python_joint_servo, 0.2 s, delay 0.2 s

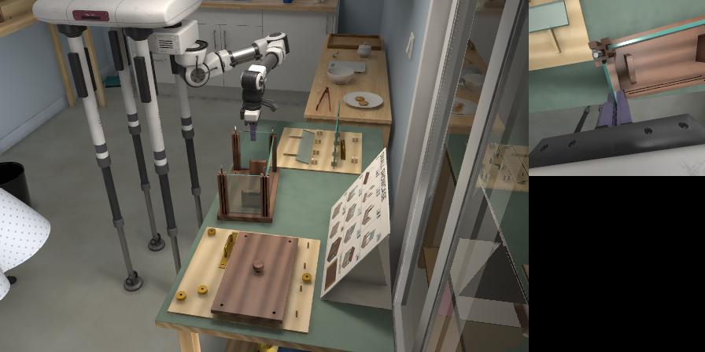R joints -37 99 85 137 80 87 75, 520 -173 171, 0 0 -100, 9 -100 0, 3. Torso joints 648. Base. Camera 873 -1618 965, -18 82 -55, 98 20 -1
arm.servo_j([-0.651, 1.735, 1.486, 2.384, 1.400, 1.515, 1.317])
arm.gripper.move(0.003)
torso.move(0.648)
base.move(0.000, 0.000, 0.000)

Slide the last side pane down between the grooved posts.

arm.servo_j([-0.651, 1.731, 1.492, 2.380, 1.398, 1.512, 1.313])
arm.gripper.move(0.000)
